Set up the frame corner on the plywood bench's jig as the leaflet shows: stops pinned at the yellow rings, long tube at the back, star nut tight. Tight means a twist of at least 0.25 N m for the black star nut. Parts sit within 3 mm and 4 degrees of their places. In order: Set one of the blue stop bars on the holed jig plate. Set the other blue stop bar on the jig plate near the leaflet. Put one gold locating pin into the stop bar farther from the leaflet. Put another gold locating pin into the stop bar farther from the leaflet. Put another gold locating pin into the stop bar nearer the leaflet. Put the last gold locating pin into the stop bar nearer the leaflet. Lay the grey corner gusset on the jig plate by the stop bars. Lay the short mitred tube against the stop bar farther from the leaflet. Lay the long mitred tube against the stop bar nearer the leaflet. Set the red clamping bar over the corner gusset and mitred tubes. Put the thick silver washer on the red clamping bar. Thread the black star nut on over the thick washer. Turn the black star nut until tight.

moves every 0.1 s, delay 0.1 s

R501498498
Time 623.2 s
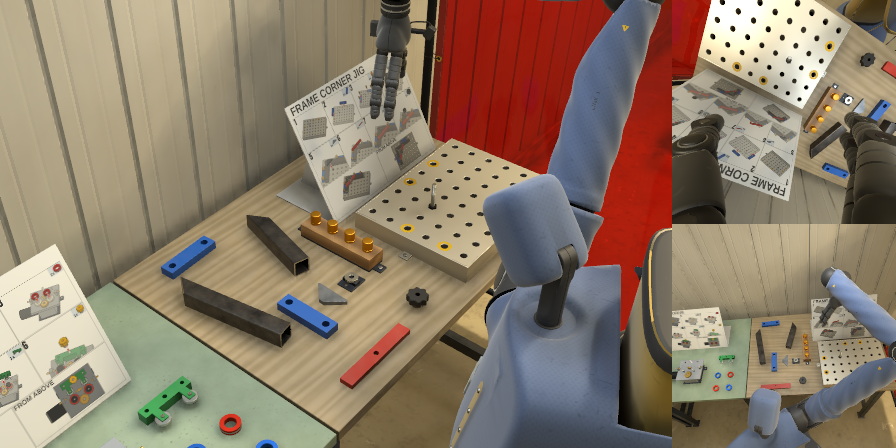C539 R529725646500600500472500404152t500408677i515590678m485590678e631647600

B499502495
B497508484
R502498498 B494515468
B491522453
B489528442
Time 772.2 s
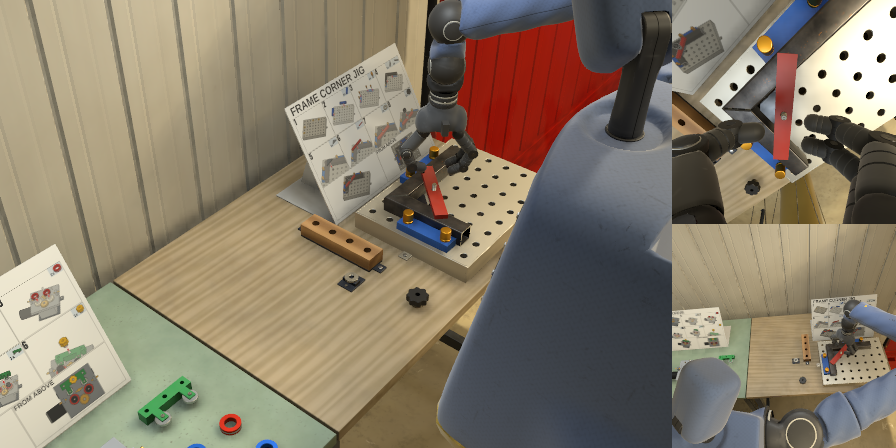C539 R556772635500600500600500509044t500466658i515532660m485532660e658653628

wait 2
Rt500500501i500501501
Rt500494507i500507507m500507507
Rt500478517i500525517m500525517
Rt500458519i500544518m500544518
Rt500452511i500548510m500548510
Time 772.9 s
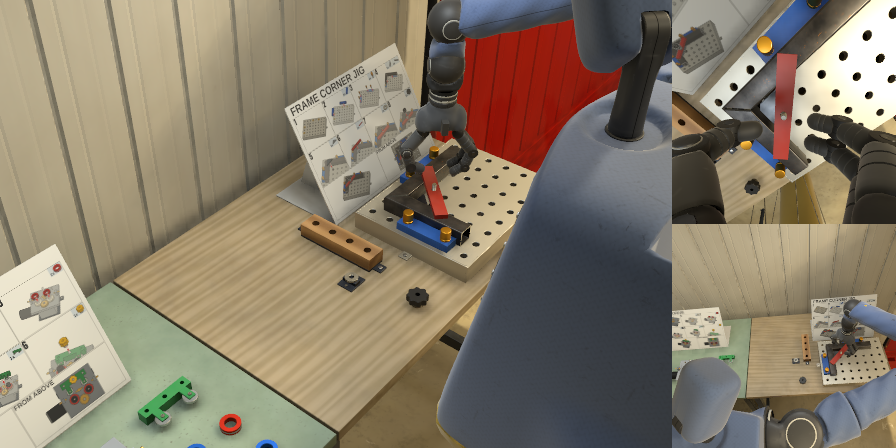C539 R557772636500600500600500509061t500458667i515542668m485542668e658653628

Rt500470503
Rt500482497i500515498m500515498
Ri500504499m500504499
hold
Rt500504499i500496500m500496500
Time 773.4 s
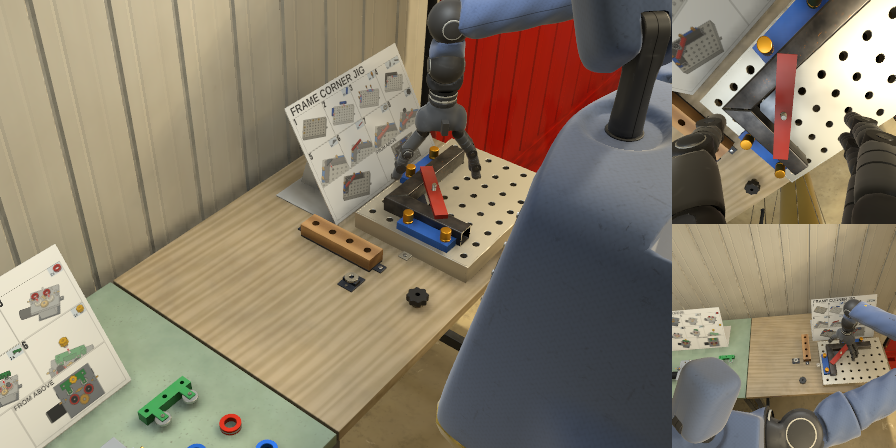C539 R557772636501600500600499509152t500409677i515590678m485590678e658653628

R500496499t500512500i500488500m500488500
R500494499t500512500i500488500m500488500
R500493498t500510500i500489500m500489500
R500493497t500507500i500489500m500489500
R498495496500502500500t500506500i500489500m500489500
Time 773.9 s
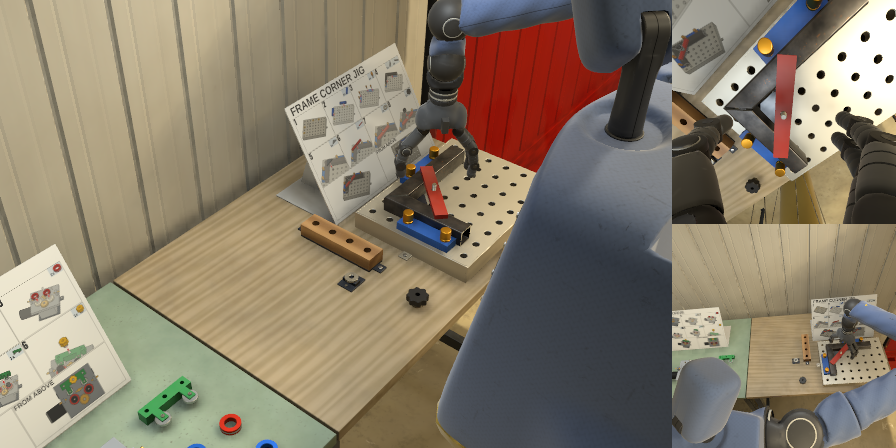C539 R557771636500600500600500509130t500422677i515575678m485575678e659652628

R495496493500505500500t500506500i500489500m500489500e494496501
R490498487500511499500t500507500i500489500m500489500
R484497481500517500500t500507500i500489500m500489500
R477498474500524500500t500508500i500488500m500488500
R473499469500530500500t500508500i500488500m500488500
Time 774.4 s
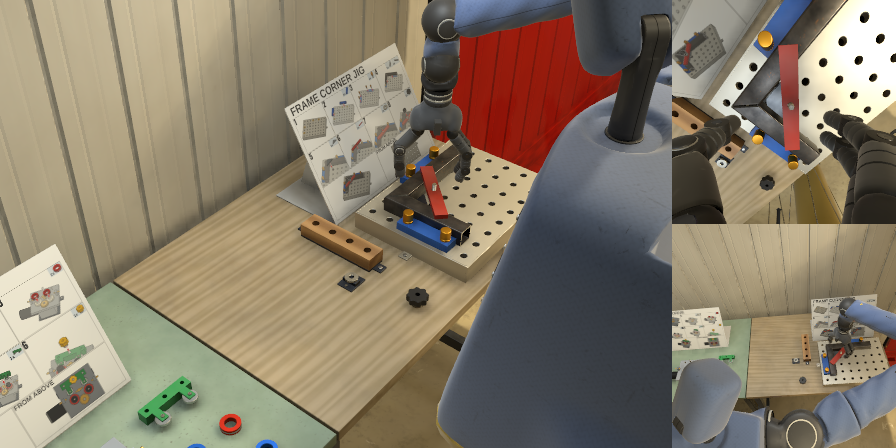C539 R551770630501600500599499488103t500433677i515558678m485558678e651650630

R470499465500532500500t500509500i500488500m500488500e467497508
R469498464500534500500t500509500i500488500m500488500e463497507
R469498463500534500500t500509500i500488500m500488500e461499506
R469499463499534500500t500509500i500488500m500488500e462501505
R469498464499535501500t500510500i500488500m500488500e461500503
